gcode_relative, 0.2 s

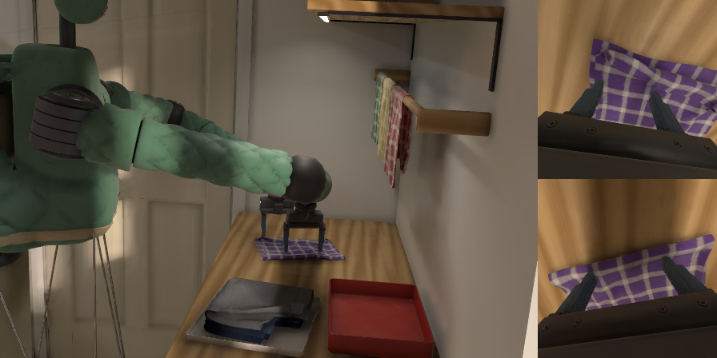R 747 237 839, 1 0 -100, -100 7 -1, 100. L 684 375 846, 0 -1 -100, 100 -7 0, 70. Base. Camera 251 -1641 1529, 19 95 -23, 98 -18 5

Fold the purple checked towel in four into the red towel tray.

T1 G91 G1 X-0.1 Y-2.4 Z-10.7
T2 G91 G1 X-0.3 Y-1.8 Z-8.2
